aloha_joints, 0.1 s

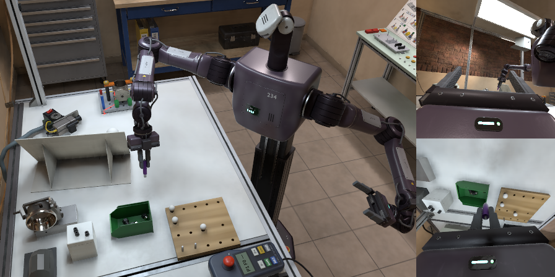R joints 117 75 -115 115 -68 5 71, 482 -292 237, 26 19 -94, -85 50 -14, 14. L joints 121 140 -132 96 -43 101 -148, 254 448 317, 45 -69 57, -84 -55 1, 110. Torso joints 855. Base. Camera 1250 458 1282, -65 -40 -65, -55 84 3
[2.104, 2.442, -2.301, 1.674, -0.749, 1.767, -2.588, 1.00, 2.047, 1.301, -2.013, 2.009, -1.194, 0.094, 1.232, 0.13, 0.855, 0.000, 0.000, 0.000]

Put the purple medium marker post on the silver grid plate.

[2.083, 2.457, -2.288, 1.698, -0.748, 1.769, -2.593, 1.00, 2.055, 1.333, -2.012, 2.027, -1.201, 0.092, 1.221, 0.06, 0.855, -0.027, -0.016, -0.053]
